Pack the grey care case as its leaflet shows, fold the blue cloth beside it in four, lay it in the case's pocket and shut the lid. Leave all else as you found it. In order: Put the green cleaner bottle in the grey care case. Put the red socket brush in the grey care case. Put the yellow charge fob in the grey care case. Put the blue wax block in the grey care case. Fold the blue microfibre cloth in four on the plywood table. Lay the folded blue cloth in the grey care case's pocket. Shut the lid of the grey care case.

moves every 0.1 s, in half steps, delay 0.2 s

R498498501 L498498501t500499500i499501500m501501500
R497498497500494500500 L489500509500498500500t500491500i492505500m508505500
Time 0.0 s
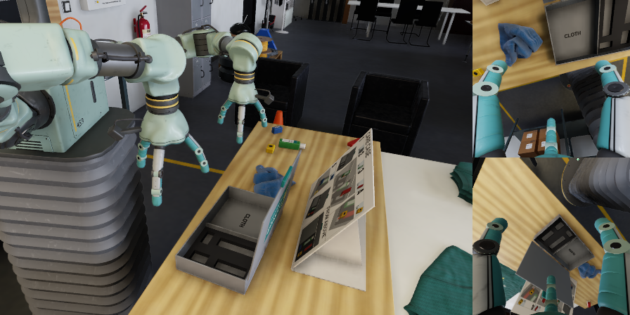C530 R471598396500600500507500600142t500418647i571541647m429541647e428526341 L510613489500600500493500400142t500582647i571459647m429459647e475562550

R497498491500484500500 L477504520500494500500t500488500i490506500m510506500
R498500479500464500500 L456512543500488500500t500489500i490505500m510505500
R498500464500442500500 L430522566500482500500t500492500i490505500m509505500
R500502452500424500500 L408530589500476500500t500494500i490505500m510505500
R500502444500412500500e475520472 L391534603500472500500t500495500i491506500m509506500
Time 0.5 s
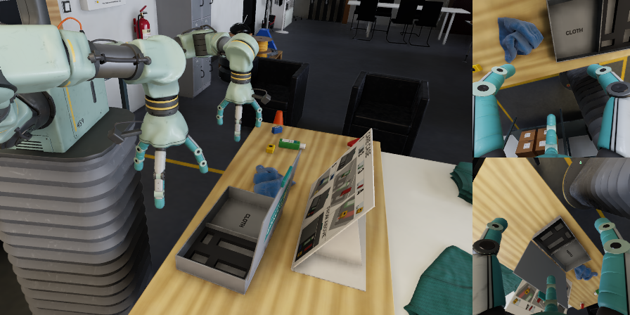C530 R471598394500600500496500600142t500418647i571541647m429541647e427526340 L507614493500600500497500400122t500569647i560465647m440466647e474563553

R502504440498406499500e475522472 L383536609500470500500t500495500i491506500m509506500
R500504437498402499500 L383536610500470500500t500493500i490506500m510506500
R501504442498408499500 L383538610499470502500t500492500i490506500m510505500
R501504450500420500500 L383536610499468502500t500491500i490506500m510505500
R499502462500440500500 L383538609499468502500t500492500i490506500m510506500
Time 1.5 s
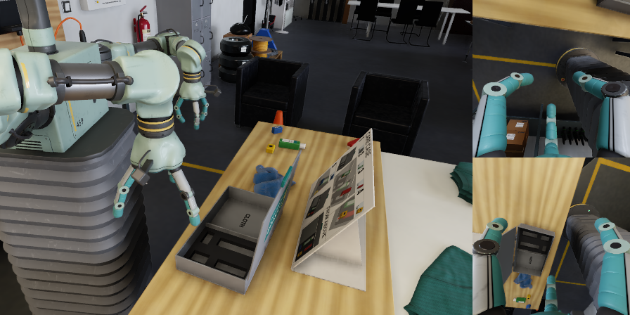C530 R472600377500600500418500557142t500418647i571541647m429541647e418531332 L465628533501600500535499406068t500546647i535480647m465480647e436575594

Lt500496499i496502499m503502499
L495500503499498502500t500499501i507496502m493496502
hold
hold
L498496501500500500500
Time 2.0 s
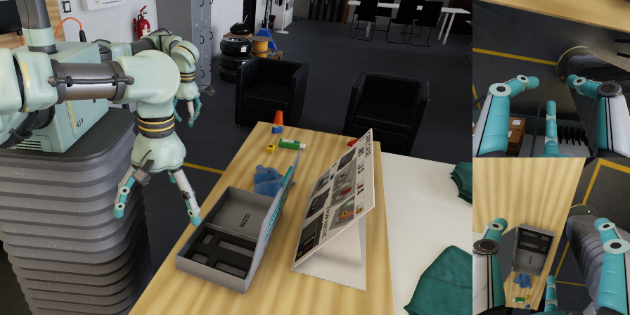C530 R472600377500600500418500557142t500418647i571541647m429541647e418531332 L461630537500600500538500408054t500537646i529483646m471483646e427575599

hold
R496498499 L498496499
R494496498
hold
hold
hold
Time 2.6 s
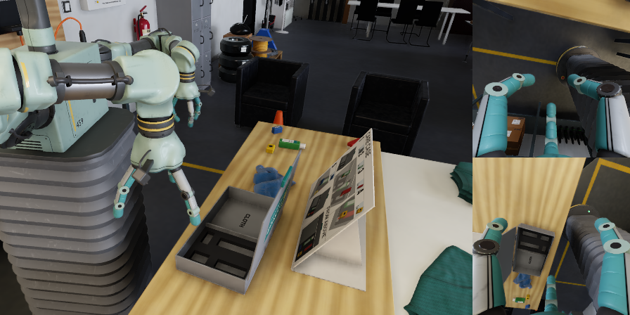C530 R472600377500600500418500557142t500418647i571541647m429541647e418531332 L460630537500600500539500408061t500538647i533481647m467481647e427575599

hold
B500502498
B499507491
B498514482
B497522473
B497529464
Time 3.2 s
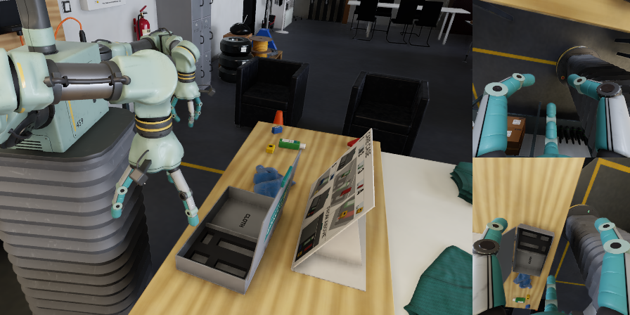C530 R471600376500600500418500558142t500418647i571541647m429541647e416531333 L461630537500600500538500407061t500538647i533481647m467481647e428575599

R497494510498498499500 B497536456
B496542448
B496548441
L499500502 B496553434
B496557429
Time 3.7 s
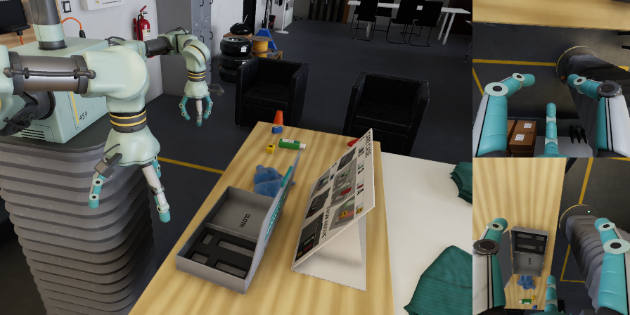C530 R458599381500600500427500568142t500418647i571541647m429541647e398531345 L471630541500600500525500403061t500538647i533481647m467481647e446575607

B496561425
B496564421
B496566418
B496568416
B496569415
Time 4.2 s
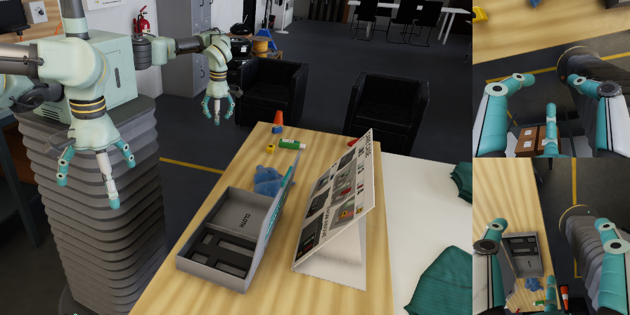C530 R436600393500600500447500585142t500418647i571541647m429541647e369531374 L490630544500600500498500400061t500538647i533481647m467481647e485575615

R501498502 B496568415
B496567416
B496565419
B496563422
B496559426
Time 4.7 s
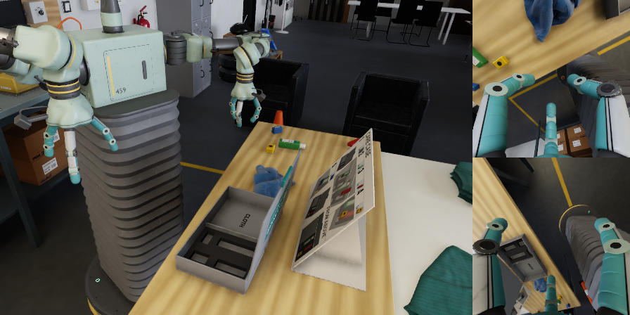C530 R416599415500600500475500597142t500418647i571541647m429541647e346531417 L514630542500600500468500405061t500538647i533481647m467481647e530575610

B496555431
B496550437
B496545444
B496539451
B496533459
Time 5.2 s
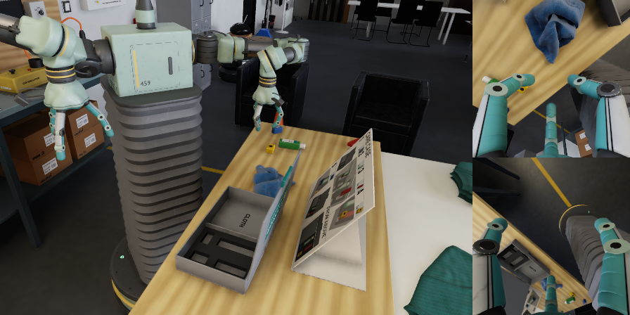C530 R405599437500600500501500600142t500418647i571541647m429541647e338531457 L533630534500600500444500417061t500538647i533481647m467481647e565575596

B497526468
B498519477
B499511486
hold
hold
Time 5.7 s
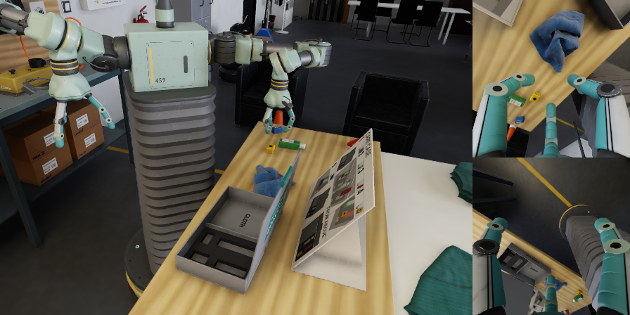C530 R401599450500600500515500599142t500418647i571541647m429541647e337531479 L542630528500600500433500426061t500538647i533481647m467481647e582575584

hold
hold
L501498504
hold
hold
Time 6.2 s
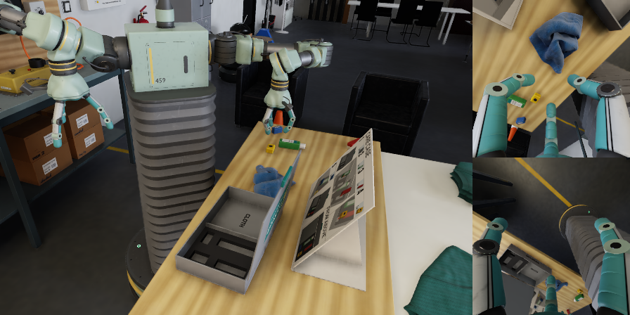C530 R400600450500600500516500599142t500418647i571541647m429541647e337531480 L541630527500600500432500426061t500538647i533481647m467481647e583575584

hold
hold
L499498504
L508504515500494500500
L523512534500486500500
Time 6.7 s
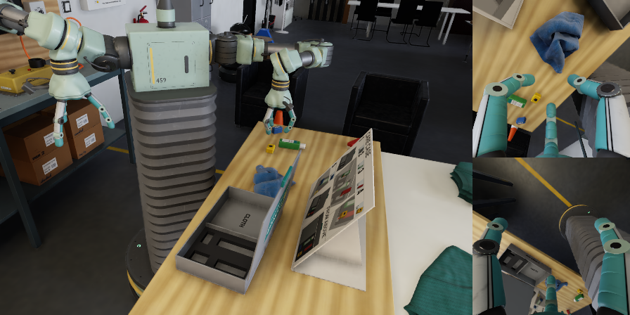C530 R401599450500600500516500599142t500418647i571541647m429541647e338531480 L542630527500600500432500426061t500538647i533481647m467481647e583575584

L545526564500474500500
L564538593500466500500
L573550618500466500500
L572558635500472500500
L564562645
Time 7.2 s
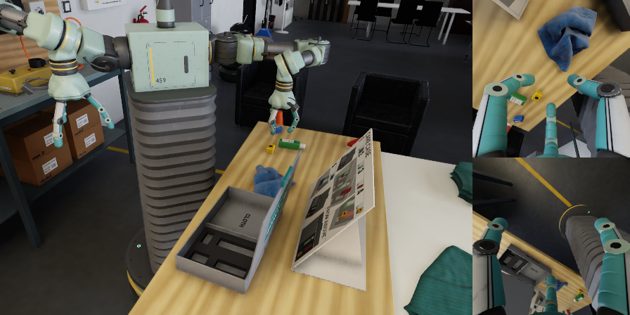C530 R401600450500600500516500599142t500418647i571541647m429541647e337531480 L547633535499600500441500419061t500538647i533481647m467481647e582575596

L554566652e421462664
L546566656499492498500e409462646
L538564656499488498500e405464634
L532562656501476498500e402470621
L525556650501468498500
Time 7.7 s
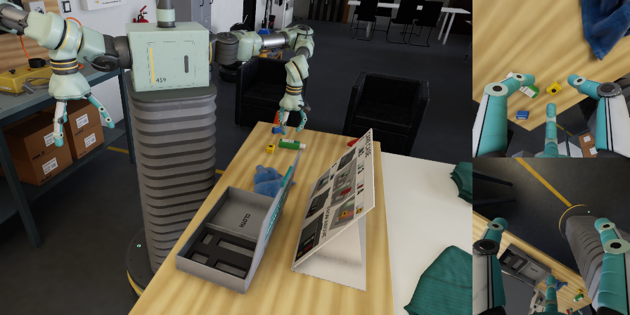C530 R401599450500600500516500599142t500418647i571541647m429541647e338531480 L560646562499600500451500413061t500538647i533481647m467481647e569569629

L516544624500468500500
L511532593500472500500
L504518556
L502508528
hold
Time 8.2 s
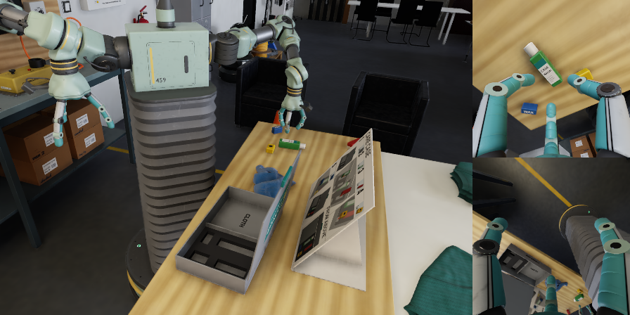C530 R401599450500600500516500599142t500418647i571541647m429541647e338531480 L565657588500600500467500405061t500538647i533481647m467481647e552564649

hold
hold
hold
hold
hold
L497496503
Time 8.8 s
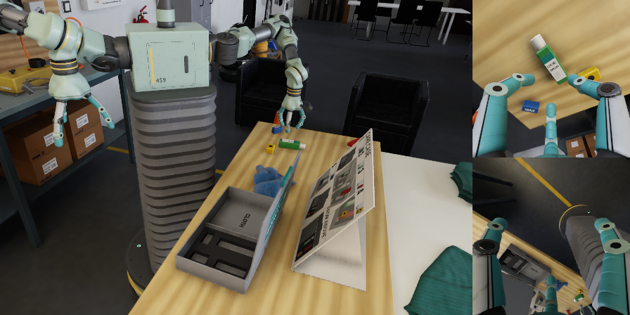C530 R401599450500600500516500599142t500418647i571541647m429541647e338531480 L566658592500600500471500404061t500538647i533481647m467481647e550563650

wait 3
L501512498500496500500
L502528492501492498500
L505550489501490498500
L506564487500488500500e532544476
L505566489
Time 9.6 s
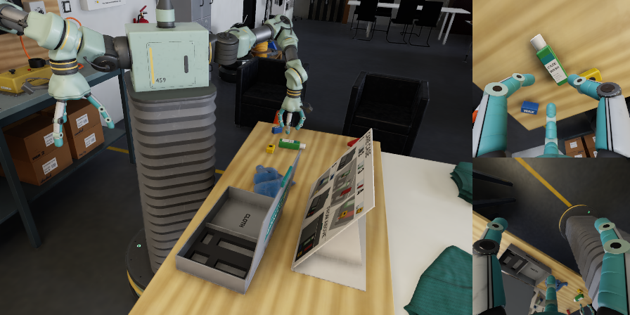C530 R401599450500600500516500599142t500418647i571541647m429541647e338531480 L566660591500600500473500404061t500538647i533481647m467481647e551564650

L504558495
L499546498
L498534501
L498520501
hold
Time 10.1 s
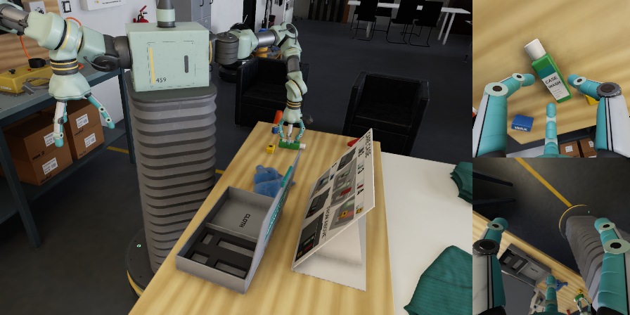C530 R401599450500600500516500599142t500418647i571541647m429541647e338531480 L567672589500600500478500403061t500538647i533481647m467481647e556571645

hold
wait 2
Lt500492500i492504500m507504500
Lt500488500i489506500m510506500
Lt500488500i489506500m511506500
Lt500495500i496503500m505503500
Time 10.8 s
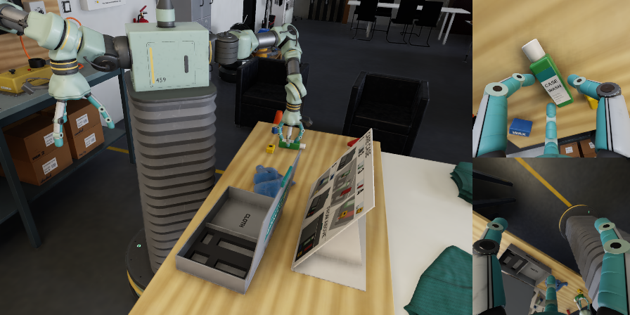C530 R401599450500600500516500599142t500418647i571541647m429541647e338531480 L567674590500600500478500403057t500536647i532482647m468481647e557572644

Lt500497498i497503498m503503498
Lt500494497i493506496m507505496
Lt500492496i490507495m509507495
Li492506496m507506497
Lt500489497i491507497m507506498
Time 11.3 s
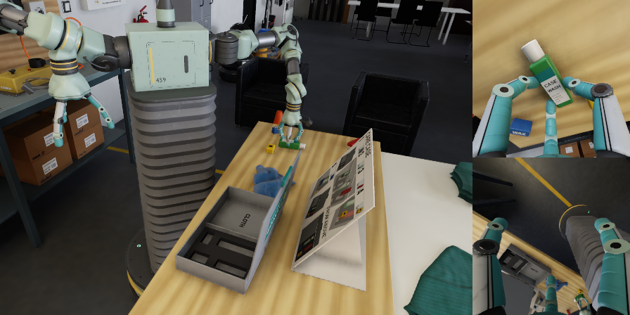C530 R401599450500600500516500599142t500418647i571541647m429541647e338531480 L567674590500600500478500403042t500530647i525485647m476485646e557572644

hold
hold
hold
Lt500491497i493508496
hold
hold
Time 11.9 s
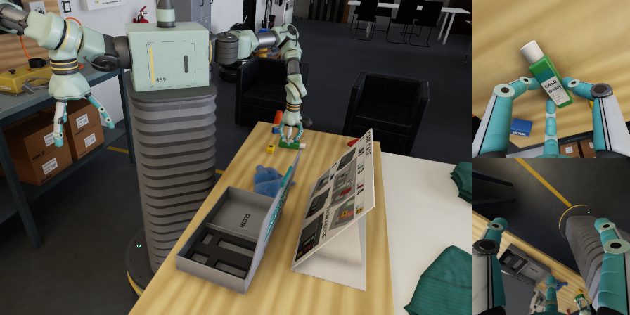C530 R401599450500600500516500599142t500418647i571541647m429541647e338531480 L567674590500600500478500403039t500529647i523485646m477486646e557572644

L498486501
L498472499i494509497m506507497
L497442491501500498500
L494416479e485476514
L491386462i490506497m508505497
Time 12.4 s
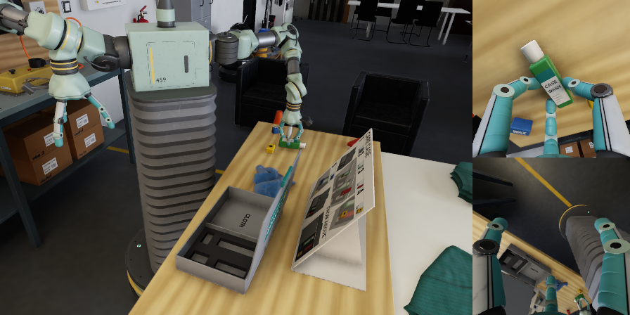C530 R401599450500600500516500599142t500418647i571541647m429541647e338531480 L567673589500600500478500403039t500529647i523486646m477486646e557572645

L490366445501502498500
L487352433
L485346424502504499500e529476467
L484344422i493507496m506506497e539484455
L485344420502504499500e550496446
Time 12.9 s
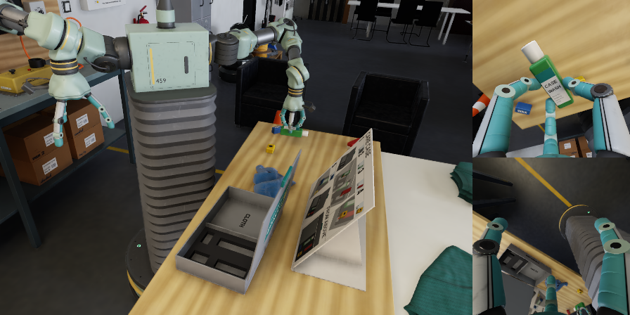C530 R401599450500600500516500599142t500418647i571541647m429541647e338531480 L566652582501600500477501403037t500529647i521486646m479486645e556566645

L485346420
L481350417502502499500i494508497
L471372410502502499500
L460402398
L442444382502502499500
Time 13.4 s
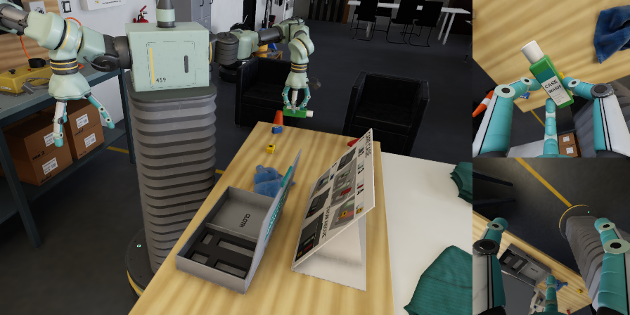C530 R401599450500600500516500599142t500418647i571541647m429541647e338531480 L564623566502600502475503403037t500529647i521486646m479487645e564564635

L428480367m504506498
L416508357
L411520354500502500500i494509497e541566262
L408524355e516548271
L407524354501502498500e494522279
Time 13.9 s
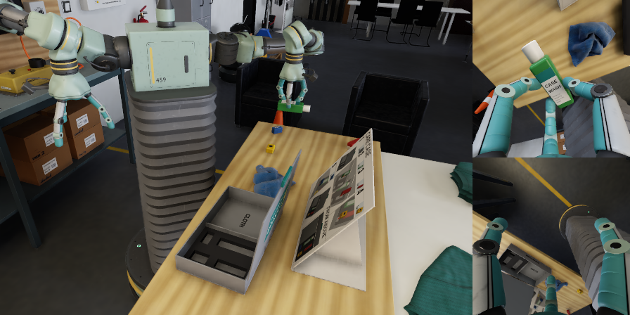C530 R401600450500600500516500599142t500418647i571541647m429541647e338531480 L553612543504600504474505404037t500529647i521486646m479487645e581572601

L407524354501502498500e479502295
L408524355501504498500
L408524355
L410524355501502498500e438498328
L411526354501502498500e428496340
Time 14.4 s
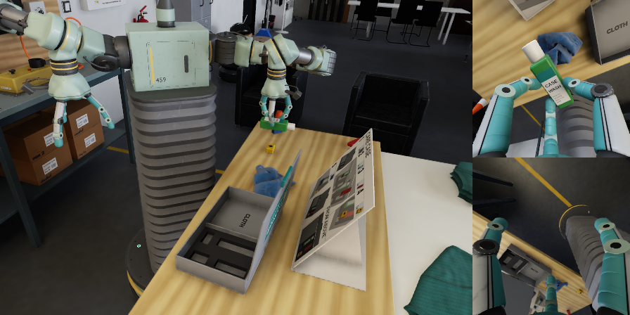C530 R401600450500600500516500599142t500418647i571541647m429541647e337531480 L536617514504600505473506404037t500529647i522487646m479487645e581578560

L411526354e417500349
L411526354499502498500
L410526355
L410526355501502498500i495509496m503507498
L410526355
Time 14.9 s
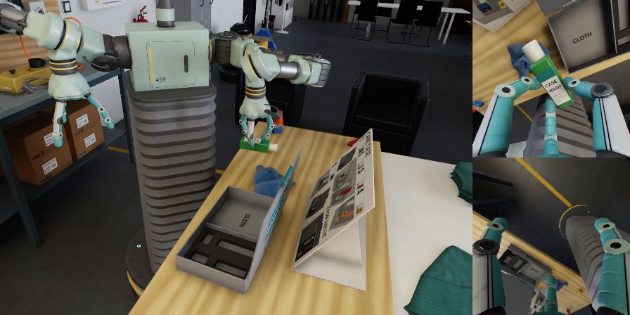C530 R401599450500600500516500599142t500418647i571541647m429541647e337530480 L519622485505600506471508404037t500529647i522487646m479487645e567577528

L414528357501504498500
L422532359
L446548368501504498500
L475566377501506498500e382530435
L512592391503506497500
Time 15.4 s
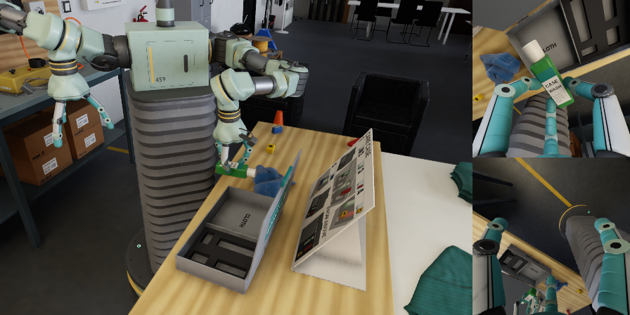C530 R400600450500600500516500599142t500418647i571541647m429541647e337530480 L502628457507599508470509405037t500530647i522487645m479487645e544577505

L539610405503508497500
L551614423503508497500
L550608440503506497500
L537590461t500489496i496508497m502506498
L525566480501504498500
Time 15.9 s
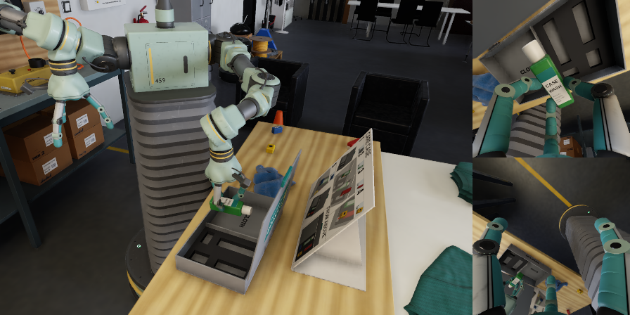C530 R400600450500600500516500599142t500418647i571541647m429541647e337531481 L502645435509599510467513407037t500530647i522487645m479487645e523584495

L514540496
L510520503
hold
hold
hold
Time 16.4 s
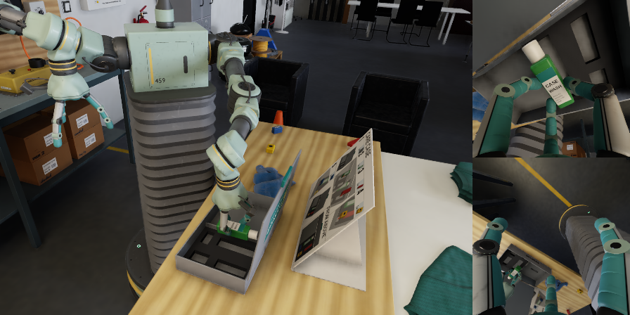C530 R400600450500600500516500599142t500418647i571541647m429541647e337531481 L506658429510599512465515408037t500530647i522488645m479488645e511590492

hold
hold
hold
L500512506496500501500
L500528506493500502500
L500542508489502503500
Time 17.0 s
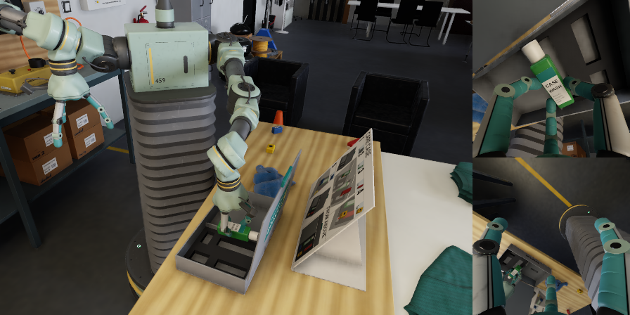C530 R400600450500600500516500599142t500418647i571541647m429541647e337531481 L507659429510599511464514408037t500530647i522488645m479488645e510590492

L500546506489502503500
L500544506491502503500
L500536506
L500524506
hold
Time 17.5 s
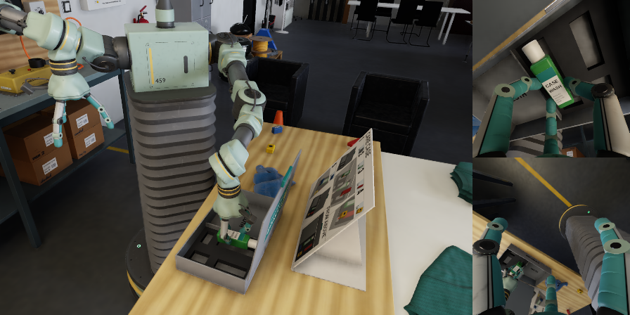C530 R400600450500600500516500599142t500418647i571541647m429541647e337531481 L506667429509599505463508407037t500530647i522488645m479488645e515596494

L496502505
L493498502
L494500505494500505500
L500502508489500509500
L503506511483500514500
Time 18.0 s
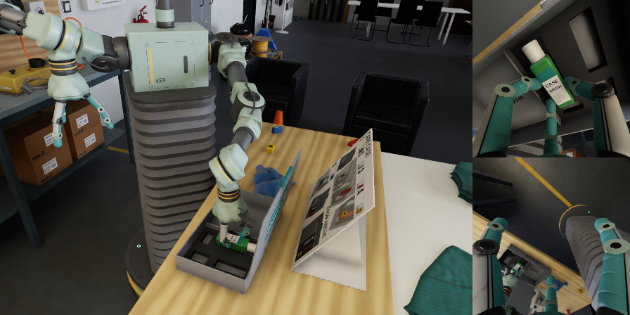C530 R400600450500600500516500599142t500418647i571541647m429541647e337531481 L506670428508600505463507407037t500530647i522488645m479488645e514598495

L504506514483500516500
L505512512485500514500
L505516512489500509500i492504497m506504497
L502514507
L500508506
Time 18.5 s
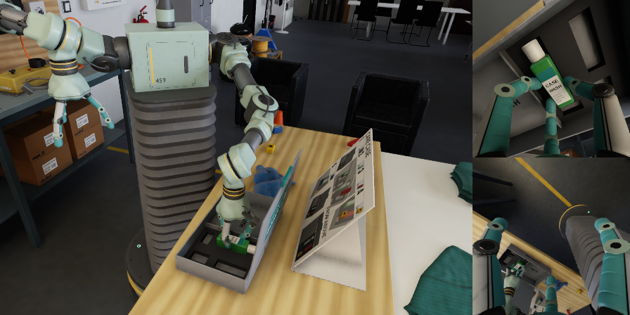C530 R401600450500600500516500599142t500418647i571541647m429541647e337531481 L507672429501600495463496407037t500530647i522488645m479488645e525602499

L501502504499500502500
Lt500490497i493507497m504506498
hold
hold
Lt500492498i495505498m503505499
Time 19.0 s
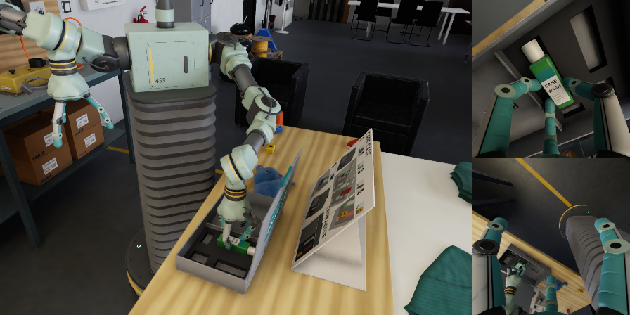C530 R400600450500600500516500599142t500418647i571541647m429541647e337531481 L507674429499600493463493407036t500529646i521487645m481486644e527604501

Lt500497499i499502499m501501499
Lt500501500i501499500m500499500
Lt500502500i502499500m498499500
Lt500503500i503498500m497498500
Lt500503499i504498500m496498500
Lt500504500i507497501m493497501
Lt500502500m493498502
Li505498501m494499502
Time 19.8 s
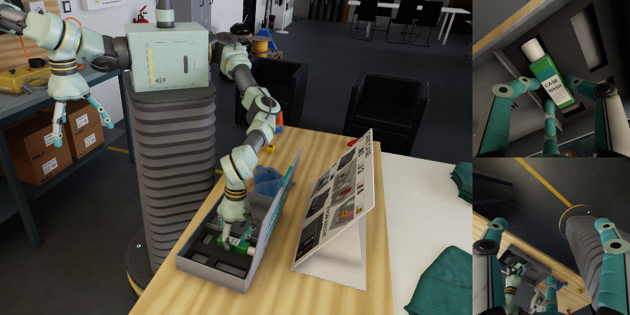C530 R400600450500600500516500599142t500418647i571541647m429541647e337531481 L507674430499600493463493407044t500534647i524485645m478484644e527604501

hold
L501494504
L501482504m499499500
L502468507
L503446518e525482506
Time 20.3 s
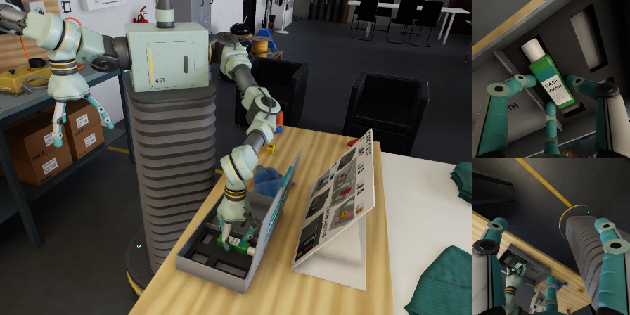C530 R400600450500600500516500599142t500418647i571541647m429541647e337531481 L507674430499600493463493407054t500536647i530482646m470483647e527604501

L507430531m499500500e544476513
L517418562500498500500e573476529
L525414589502498501500
L531414616
L534416634504498499500
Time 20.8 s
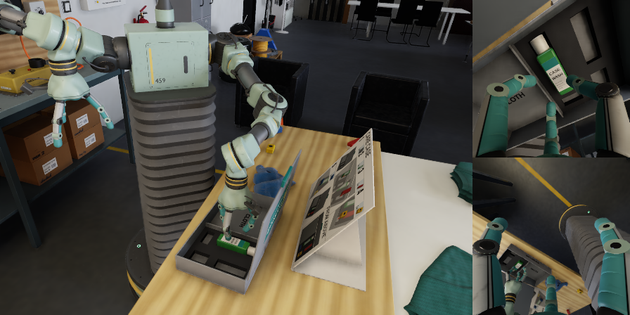C530 R400600450500600500516500599142t500418647i571541647m429541647e337531481 L507665433499600493463493407055t500536647i530482646m469482647e534600503

L536416643
L535416645504498499500
L535418647
L537418645504498501500
L537418645504498501500
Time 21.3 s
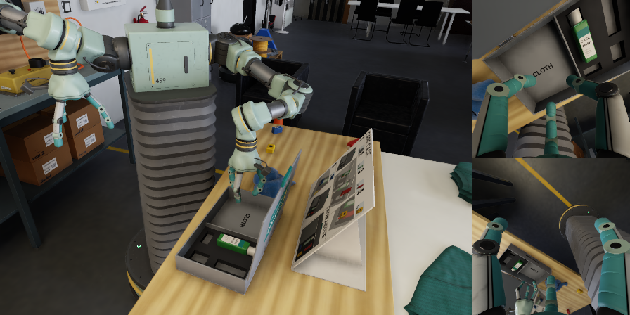C530 R400599450500600500516500599142t500418647i571541647m429541647e337531481 L514648457500600494465494407055t500536647i530482646m469482647e556594517

L542420644506498500500
L551432641
L565446637504498499500e563472615
L584466628504498501500
L603484621
